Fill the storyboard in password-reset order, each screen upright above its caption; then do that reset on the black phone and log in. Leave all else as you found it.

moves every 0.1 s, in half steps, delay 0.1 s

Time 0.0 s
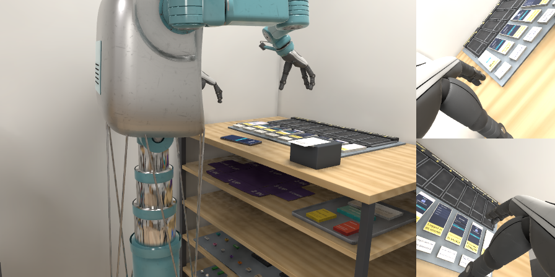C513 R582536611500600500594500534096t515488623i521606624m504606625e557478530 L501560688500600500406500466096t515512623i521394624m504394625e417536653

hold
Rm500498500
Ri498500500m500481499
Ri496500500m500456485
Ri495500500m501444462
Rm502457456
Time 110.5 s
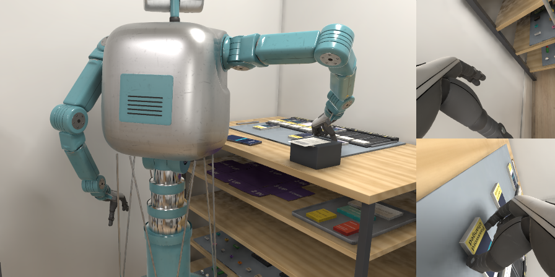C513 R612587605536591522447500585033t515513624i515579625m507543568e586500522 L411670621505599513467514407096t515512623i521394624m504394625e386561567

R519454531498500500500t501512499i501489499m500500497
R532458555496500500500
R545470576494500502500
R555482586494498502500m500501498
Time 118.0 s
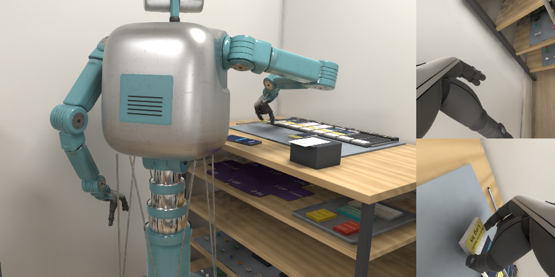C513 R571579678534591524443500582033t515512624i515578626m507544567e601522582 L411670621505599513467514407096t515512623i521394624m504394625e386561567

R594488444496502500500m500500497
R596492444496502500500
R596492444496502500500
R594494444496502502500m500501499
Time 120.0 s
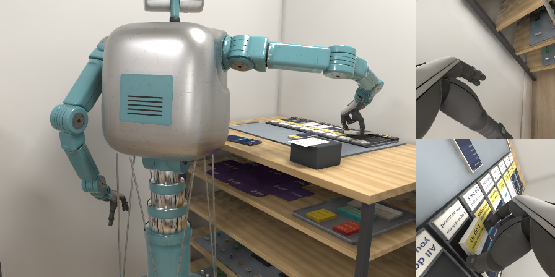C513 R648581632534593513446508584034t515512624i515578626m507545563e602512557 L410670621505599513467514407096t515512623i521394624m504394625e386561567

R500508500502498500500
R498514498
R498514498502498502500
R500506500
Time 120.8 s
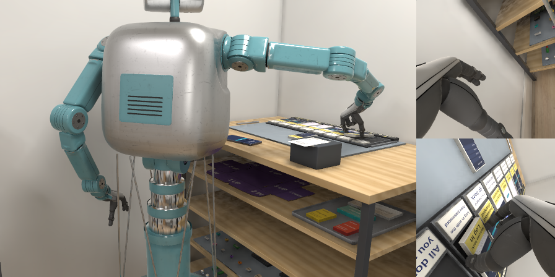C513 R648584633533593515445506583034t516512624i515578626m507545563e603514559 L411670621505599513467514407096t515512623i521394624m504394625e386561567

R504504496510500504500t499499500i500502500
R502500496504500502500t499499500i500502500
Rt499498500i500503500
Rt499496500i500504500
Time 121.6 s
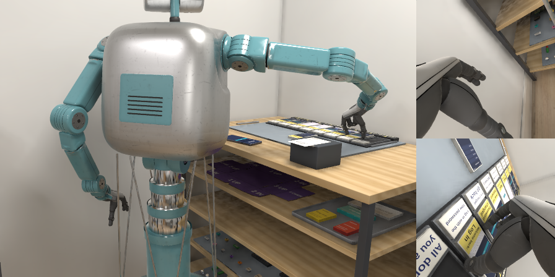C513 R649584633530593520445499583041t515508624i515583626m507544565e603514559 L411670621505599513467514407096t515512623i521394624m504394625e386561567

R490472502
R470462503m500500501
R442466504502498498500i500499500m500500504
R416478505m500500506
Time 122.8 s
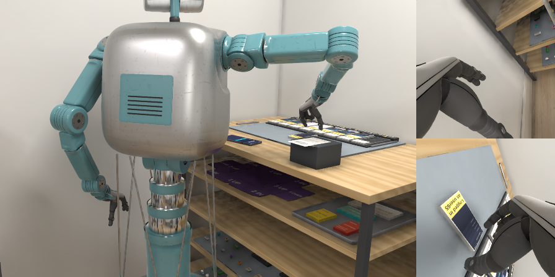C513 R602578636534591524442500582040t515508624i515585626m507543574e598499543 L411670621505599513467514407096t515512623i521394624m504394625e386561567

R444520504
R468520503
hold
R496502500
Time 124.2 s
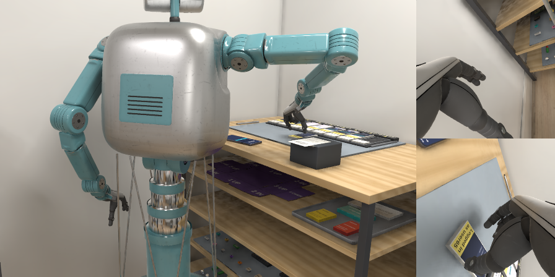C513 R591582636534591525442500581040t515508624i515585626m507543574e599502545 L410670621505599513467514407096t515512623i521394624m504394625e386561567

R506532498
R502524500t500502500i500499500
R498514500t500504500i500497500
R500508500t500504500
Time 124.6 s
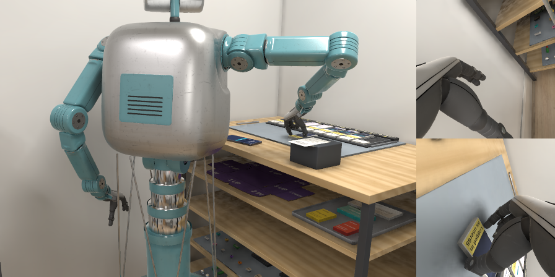C513 R592588636534591525442500581039t515510624i515584626m507543574e600504546 L411670621505599513467514407096t515512623i521394624m504394625e386561567

Rt500504500i500496500
hold
Rt500504500
Ri500496500
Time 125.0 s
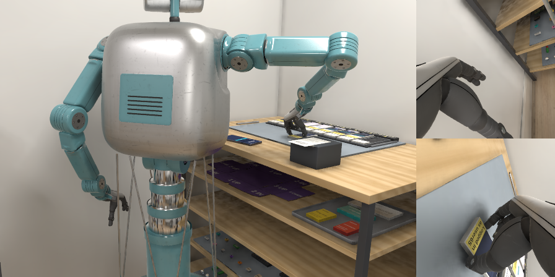C513 R592588636534591525442500581036t514512624i515583626m507543574e600504546 L410670621505599513467514407096t515512623i521394624m504394625e386561567

Rt500504500
Rt501504500i500496500
Rt501501500i501499500
R502492500t501505500i501495500m500500499
R504476498t501509499i501491499m500500497
R520462495t501510499i501490499
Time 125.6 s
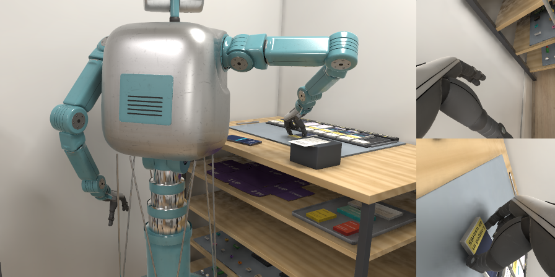C513 R592587636534591525442500581034t515513625i515581626m507543574e599503545 L411670621505599513467514407096t515512623i521394624m504394625e386561567

R547456486498500500500t501511499i501489499m500500497e489472476
R573462479496502500500t501511499m500500497
R593472474496502500500m500500497
R603480472496502502500m500500497
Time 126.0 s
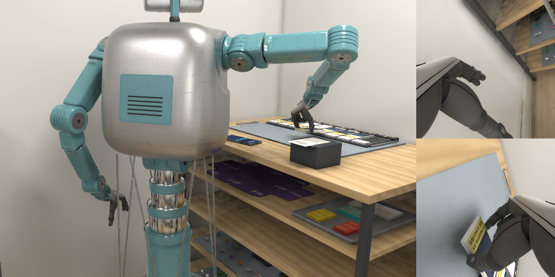C513 R603579633535591522442502582032t515514624i515580626m507543570e597498541 L411670621505599513467514407096t515512623i521394624m504394625e386561567

R607486470496502502500
R607492470496502500500t500511499m500500497
R607494468494502500500
R607496468494504500500
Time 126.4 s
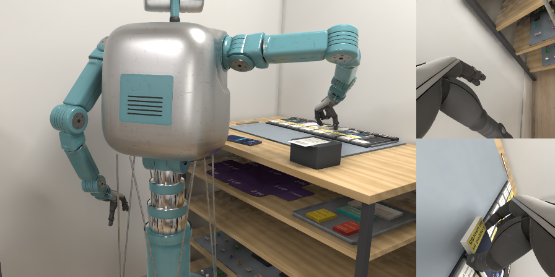C513 R626576626534592519444504583032t515514624i515580626m507543566e598501541 L411670621505599513467514407096t515512623i521394624m504394625e386561567

R609498470494504500500m500501497
R605504470494504500500
R597510472
R577520477
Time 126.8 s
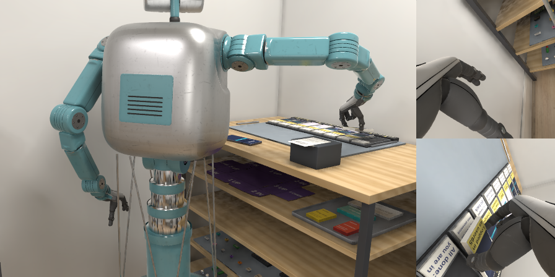C513 R648576620534593515445506583033t515514624i515580626m507544563e601507549 L411670621505599513467514407096t515512623i521394624m504394625e386561567

R549532484498502498500
R524530491
R510516496
hold
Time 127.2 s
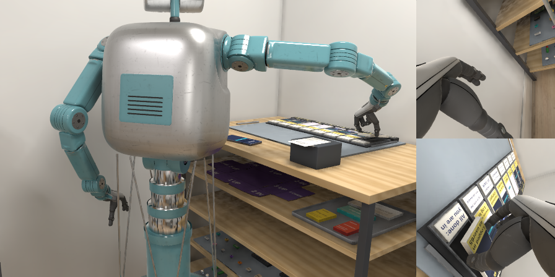C513 R657581617534593514446507584033t515514624i515580626m507544563e602511554 L411670621505599513467514407096t515512623i521394624m504394625e386561567

hold
hold
R502508498502498498500
R504514498504494498500
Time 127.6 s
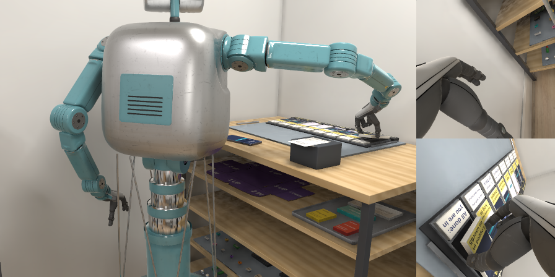C513 R657582617535593515446507584033t515514624i515580626m507544563e602511554 L410670621505599513467514407096t515512623i521394624m504394625e386561567

R502514500
hold
R502502506
R502502510t501508499i500492499
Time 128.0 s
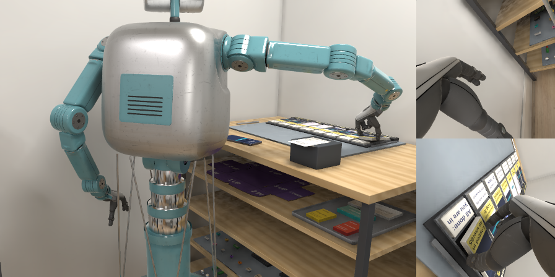C513 R658584617535592516444506583033t515514624i515580626m507544563e602513555 L411670621505599513467514407096t515512623i521394624m504394625e386561567

R502502506506500504500t500503500i500497500
R504502500512500508500t499500500i500501500
R504502498510500506500t499499500i500502500
R502500498t499499500i500503500
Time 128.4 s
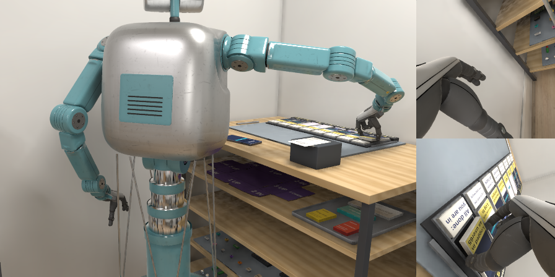C513 R658584618531593521444500583035t515512625i515581626m507544563e602514557 L411670621505599513467514407096t515512623i521394624m504394625e386561567

Rt499498500i500503500
Rt499497500i500503500
Rt500497500i500501500m500499503
Rm500500506
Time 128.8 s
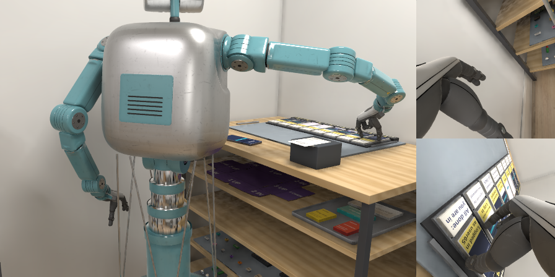C513 R658584618531593522444500583039t514510625i515584626m507544563e602514557 L411670621505599513467514407096t515512623i521394624m504394625e386561567

Rm500500506
R500490500m500500504
R500472500m500499503
R498452504m500499503
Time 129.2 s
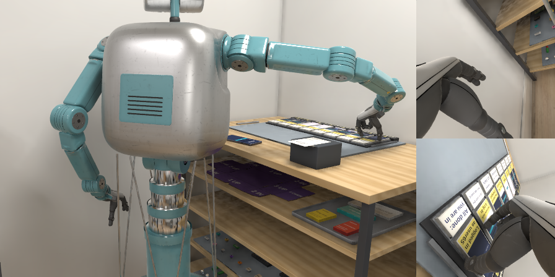C513 R658582618531593521444500583040t515509625i515584626m507544570e602513556 L411670621505599513467514407096t515512623i521394624m504394625e386561567

R492436510500500502500m500500503
R475438525498500504500m500500503
R454454546496502506500
R439472562496502506500
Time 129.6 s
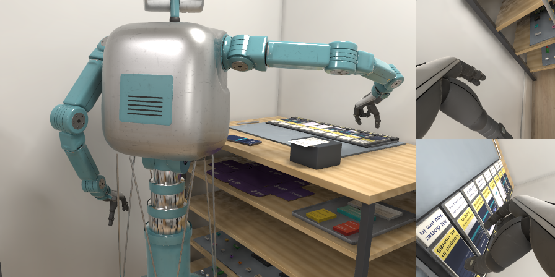C513 R653570623529594520444500583040t515509625i515584626m507543573e602509553 L411670621505599513467514407096t515512623i521394624m504394625e386561567

R433486567498502506500
R433494565498502506500
R440498560
R450500550498500504500
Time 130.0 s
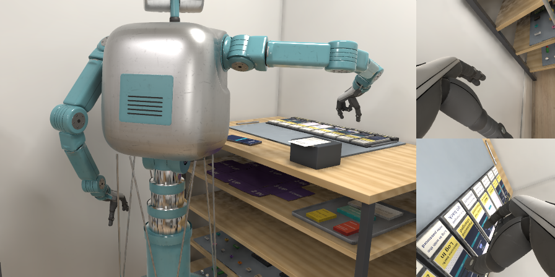C513 R639568636526595517445500584040t515509625i515584626m507543574e602509553 L411670621505599513467514407096t515512623i521394624m504394625e386561567

R462500539498500504500
R475500525
hold
R496500502
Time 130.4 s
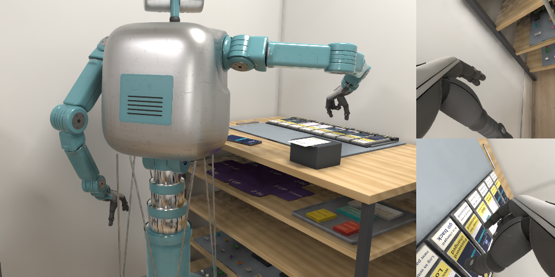C513 R634568642525595516445500584040t515509625i515584626m507543574e602510555 L411670621505599513467514407096t515512623i521394624m504394625e386561567

R500500500
hold
Ri500501500
Rt500498500i500504500
Rt500492501i500510501
Rt500484500i500516500
Rt500482498i500517498
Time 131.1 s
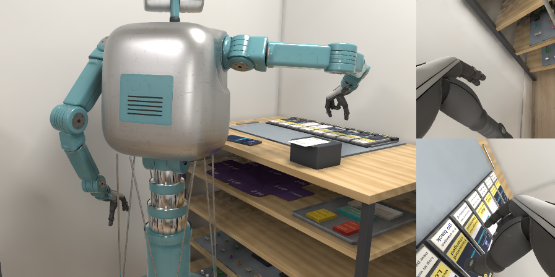C513 R634568642525595516445500584048t515504625i515592626m507543574e602510555 L411670621505599513467514407096t515512623i521394624m504394625e386561567

hold
hold
hold
hold
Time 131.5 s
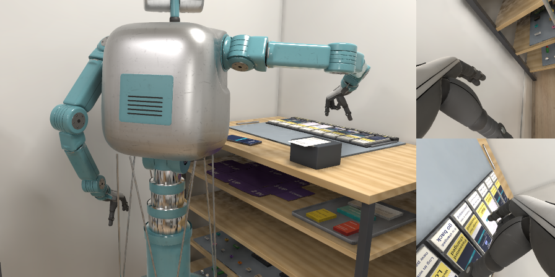C513 R634568642525595516445500584071t515488623i515605624m507543574e602510555 L411670621505599513467514407096t515512623i521394624m504394625e386561567

hold
R485502515500502502500t500509501i500496501
R469504533498502504500t500515502i500490502
R450506550498500506500t500515498i500488501
R440508560496502506500t500513492i500491499
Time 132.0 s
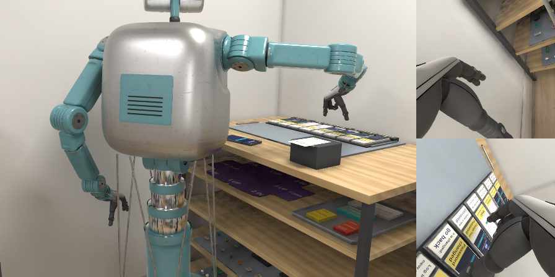C513 R629569646523596515446499584056t515498624i515596627m507543574e603512558 L411670621505599513467514407096t515512623i521394624m504394625e386561567

R431508569496502506500t500512486e504510542
R427508575496502506500t501510485i500494491e504512552
R425508577496502508500t501511489i500489483
R423512575496502508500t502513494i501489484
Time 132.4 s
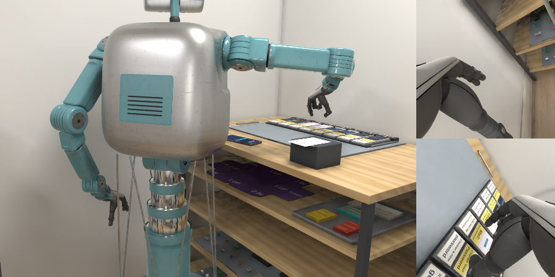C513 R615571661519597512447500585035t516514610i515586621m507543574e603515569 L411670621505599513467514407096t515512623i521394624m504394625e386561567

R423510575496502508500i501491490
R423510575496502508500t501511499i501490497
R425510575498502508500i501491499
R425510575498502508500i501489500
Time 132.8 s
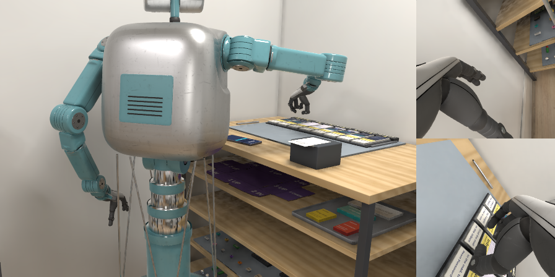C513 R598573676513599508449500586015t517527606i517572608m507543574e602519584 L410670621505599513467514407096t515512623i521394624m504394625e386561567

R423510575496502508500i501495500
R423510577496504506500t500497500i501495500e473508581
R425510577496502506500t500498500e467506581
R425510575496502508500t501500500e461508580
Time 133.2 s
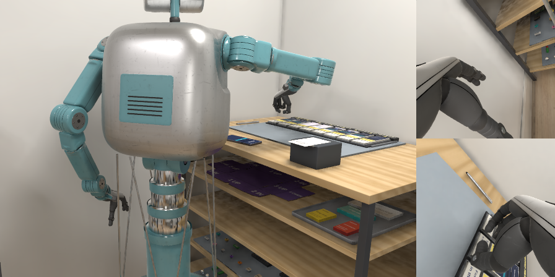C513 R582575692508600505450500587009t517529606i518564608m507543574e596522601 L411670621505599513467514407096t515512623i521394624m504394625e386561567

R425514575496502508500t500499500i500498499e453512580
R425514575498502508500t500503499i500496498m500500498e447510580
R425514575498502506500t500501500i500499500m500500501
R425516573496504506500t500502500i500501500
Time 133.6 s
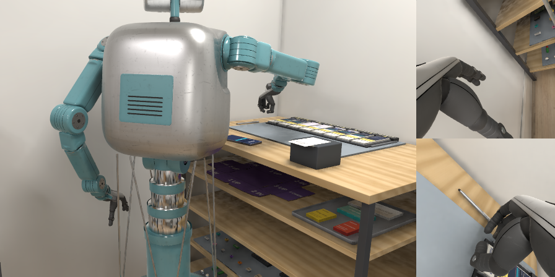C513 R566578708502600502451500587007t517530606i518561607m507543573e585524618 L411670621505599513467514407096t515512623i521394624m504394625e386561567

R429520567498502504500
R440524560500500502500i500502500
R460530540
R477534523
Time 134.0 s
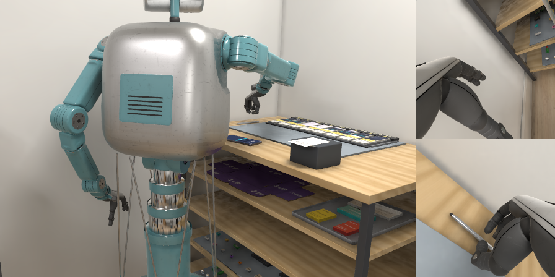C513 R552582721500600500452500588007t517531606i518563607m507543575e570526631 L411670621505599513467514407096t515512623i521394624m504394625e386561567

R492524510
hold
hold
hold
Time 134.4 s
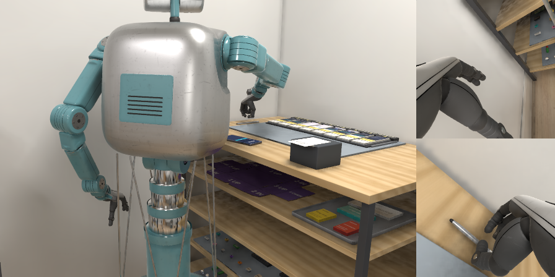C513 R550586723500600500452500588007t517531606i518563607m507543575e567527632 L411670621505599513467514407096t515512623i521394624m504394625e386561567

R498516508500502500500
R493534514500504500500
R494540510
R498534504
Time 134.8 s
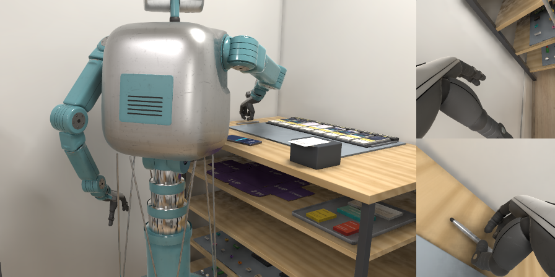C513 R549592724500600500454500589007t517531606i518563607m507543575e562530634 L410670621505599513467514407096t515512623i521394624m504394625e386561567

R502522500
R500512500
R500508500
hold
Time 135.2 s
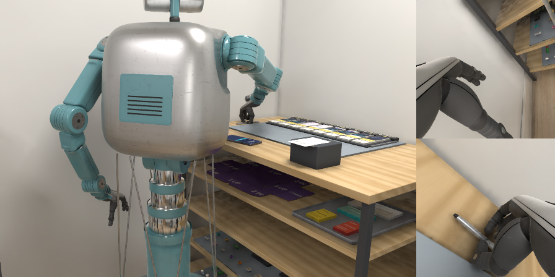C513 R549594725500600500454500589007t517531606i518563607m507543575e560531635 L410670621505599513467514407096t515512623i521394624m504394625e386561567

hold
Rt500502501i500498501
Rt500504501i500496501
Rt500504500i500495500
Rt500503500i500495500
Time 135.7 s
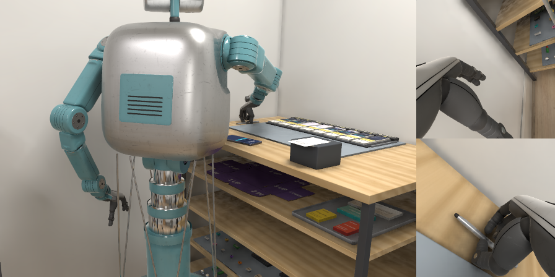C513 R549594725500600500454500589003t517534607i518561608m507543575e560531635 L411670621505599513467514407096t515512623i521394624m504394625e386561567

Rt500502500i500495500
Ri500496500
Rt500497500i500500501
Rt500500499i500499499m500500499
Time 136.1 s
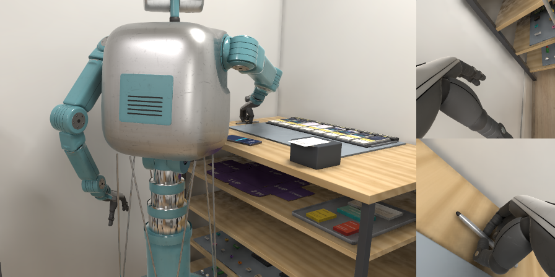C513 R549594725500600500454500589000t517536607i518557608m507543575e560531635 L411670621505599513467514407096t515512623i521394624m504394625e386561567

Rt501501498i501498498m500500497
hold
Rt500503499i500497499m500500497
Rm500500497
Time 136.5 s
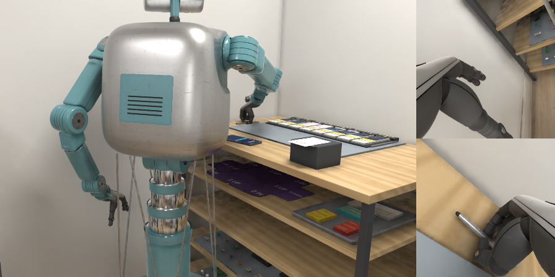C513 R549595725500600500454500589000t518535605i519556606m507543572e560531635 L411670621505599513467514407096t515512623i521394624m504394625e386561567

Rm500500497
Rm500500497
R502498500m500500497
R502490500m500500497
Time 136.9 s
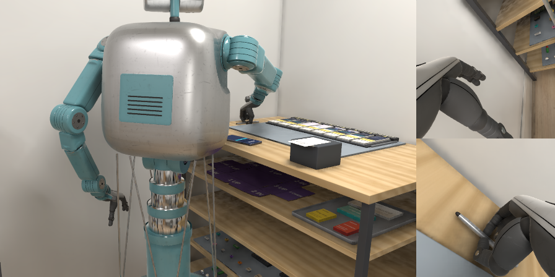C513 R549595725500600500454500589000t518535606i519556607m507543568e560531635 L410670621505599513467514407096t515512623i521394624m504394625e386561567

R500484500
R498480500i501497500m500501498
R500474498
R500462496
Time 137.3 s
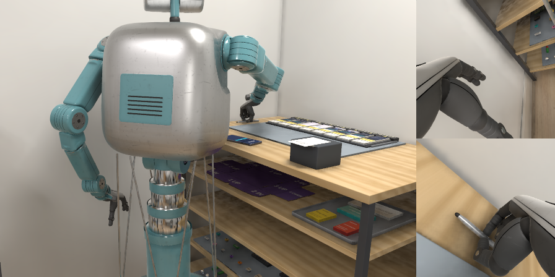C513 R549591724500600500454500589000t517535606i519555607m507544565e563529634 L411670621505599513467514407096t515512623i521394624m504394625e386561567

R501452480500502500500t501504498i500497498e551476478
R496452456498504498500e574472459
R497462436494512494500
R495474432490522490500
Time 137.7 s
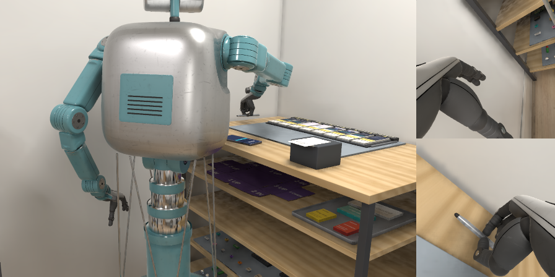C513 R549582718502600499456501590000t518536606i519555608m507544565e576524627 L411670621505599513467514407096t515512623i521394624m504394625e386561567

R493480434489530486500
R491484434489534486500
R493486434489534486500
R495488434487534483500
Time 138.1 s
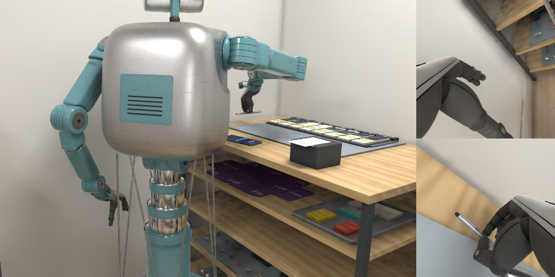C513 R549578704511599491477511597000t518536606i519555608m507544565e584519621 L410670621505599513467514407096t515512623i521394624m504394625e386561567

R493490434487532483500
R493490434487532483500
R495490434487534483500e502482502
R495492434487534483500e498482506
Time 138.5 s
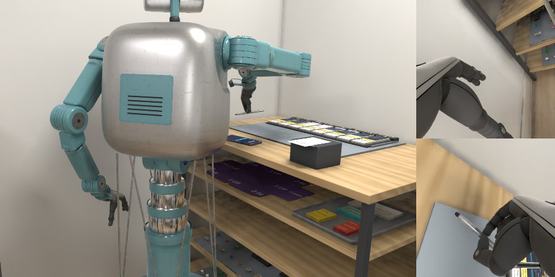C513 R548576689519596479502521598000t518536606i519555608m507544565e585516620 L411670621505599513467514407096t515512623i521394624m504394625e386561567

R495492434487532483500
R495494432487532483500
R495494434487534483500
R495494434487534483500
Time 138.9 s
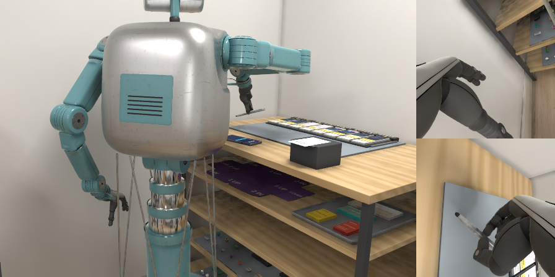C513 R547574675524591466528527592000t518536606i519555608m507544565e584514621 L411670621505599513467514407096t515512623i521394624m504394625e386561567

R495494434487532483500e487488516
R495494434487532483500e487472518
R495494434487534483500e485462519
R495496434487534483500t500503499i501496498e483462519
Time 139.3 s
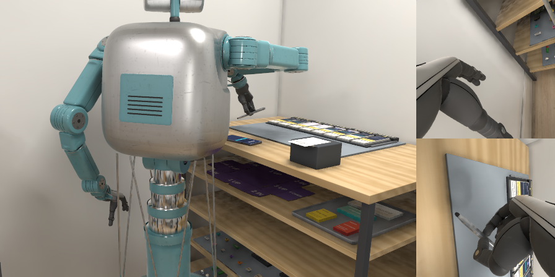C513 R547573660525585453552529580000t518536606i519555608m507544565e582510624 L411670621505599513467514407096t515512623i521394624m504394625e386561567

R497496434487532483500e481462519
R497496434487534483500e481462517
R497496432487534483500e479462517
R497498432487534485500e481464513
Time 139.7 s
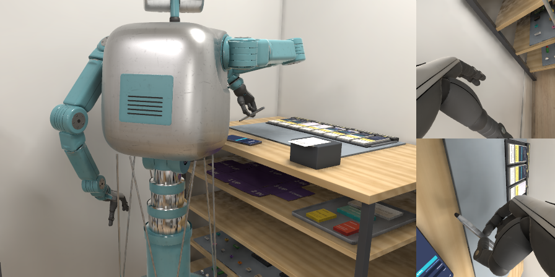C513 R546571646522577440573528562000t518536606i519555608m507544565e578502628 L411670621505599513467514407096t515512623i521394624m504394625e386561567

R497498432487532485500e479466513
R497498434487534483500e475464515
R499500434487534483500e473468515
R499502434487534483500e475468513
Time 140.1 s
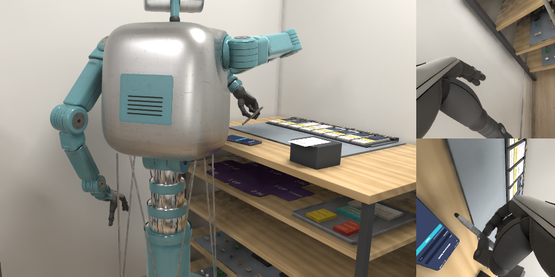C513 R545571631515569429589523541000t518536606i519555608m507544565e573495630 L411670621505599513467514407096t515512623i521394624m504394625e386561567

R499506432489528486500e482478509
R497510430492522490500
R498520440494514494500
R500534462
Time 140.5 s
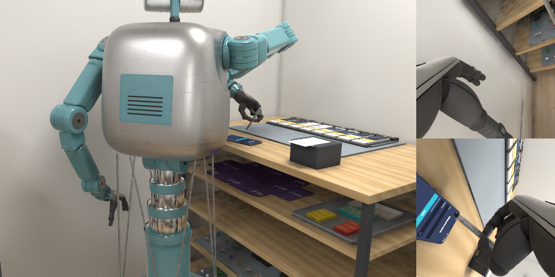C513 R545572616507563423596516522000t518536606i519555608m507544565e572494631 L410670621505599513467514407096t515512623i521394624m504394625e386561567

R499532482
R498518494
hold
hold
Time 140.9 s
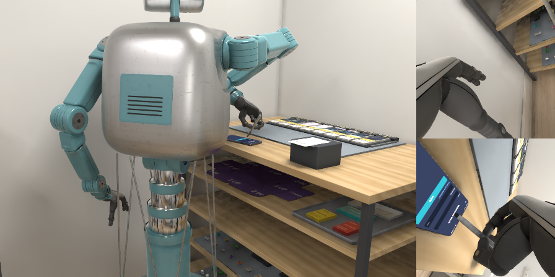C513 R544577613506562422597516520000t518536606i519555608m507544565e572497632 L411670621505599513467514407096t515512623i521394624m504394625e386561567

hold
hold
hold
R500498502
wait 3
